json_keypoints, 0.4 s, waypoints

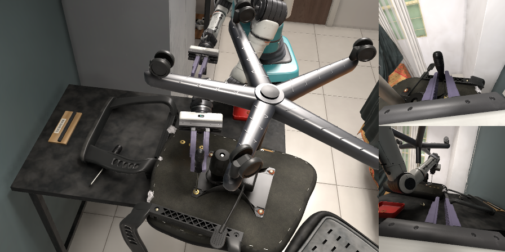R 293 186 848, 26 97 0, 97 -26 0, 18. L 318 751 952, 8 93 -37, 100 -8 1, 21. Base. Camera 383 1456 1845, -4 -70 -72, -100 3 2
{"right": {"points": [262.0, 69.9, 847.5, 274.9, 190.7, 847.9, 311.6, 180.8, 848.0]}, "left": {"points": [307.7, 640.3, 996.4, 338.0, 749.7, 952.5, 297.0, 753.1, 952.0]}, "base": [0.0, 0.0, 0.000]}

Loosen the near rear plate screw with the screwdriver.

{"right": {"points": [262.4, 71.1, 847.2, 275.3, 191.9, 847.4, 312.0, 182.0, 847.4]}, "left": {"points": [307.8, 634.4, 1010.9, 327.0, 743.0, 962.6, 307.1, 744.8, 962.6]}}
